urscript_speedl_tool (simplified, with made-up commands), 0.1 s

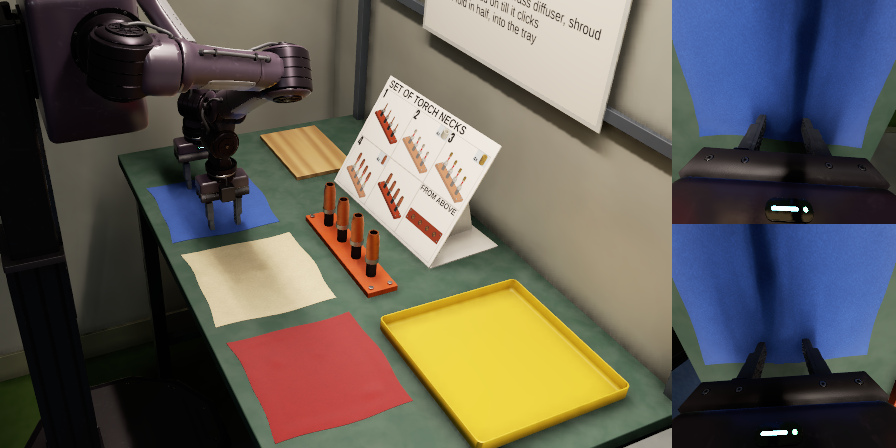R -225 955 1472, 0 100 0, 91 0 42, 51. L -306 957 1654, 0 100 0, -91 0 -41, 50. Base. Camera 970, 2 54 84, 100 -3 0

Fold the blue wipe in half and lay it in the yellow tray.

right: speedl(in_tool([0.000, 0.003, 0.022, 0.00, 0.00, 0.00]), a=5)
right: rq_move(136)
left: speedl(in_tool([0.000, 0.000, 0.000, 0.00, 0.00, 0.00]), a=5)
left: rq_move(140)
set_base([0.000, 0.000, 0.00])
